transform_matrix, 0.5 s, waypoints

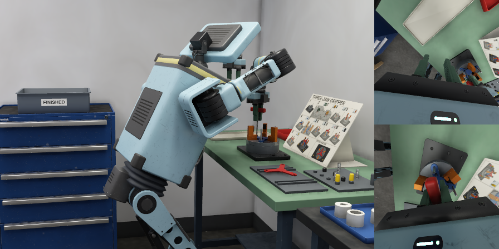R 440 78 165, 0 -1 -100, 93 37 0, 17. L 455 359 307, 0 0 -100, 49 -87 0, 38. Base. Camera -628 -1768 487, 36 92 -17, 93 -36 1
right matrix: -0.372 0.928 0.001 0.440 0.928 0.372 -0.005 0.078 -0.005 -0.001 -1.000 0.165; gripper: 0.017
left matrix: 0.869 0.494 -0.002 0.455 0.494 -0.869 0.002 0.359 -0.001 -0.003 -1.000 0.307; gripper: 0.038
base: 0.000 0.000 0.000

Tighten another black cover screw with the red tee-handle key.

right matrix: -0.509 0.861 0.003 0.441 0.861 0.509 0.003 0.078 0.001 0.004 -1.000 0.175; gripper: 0.008
left matrix: 0.869 0.494 -0.002 0.455 0.494 -0.869 0.002 0.359 -0.001 -0.003 -1.000 0.306
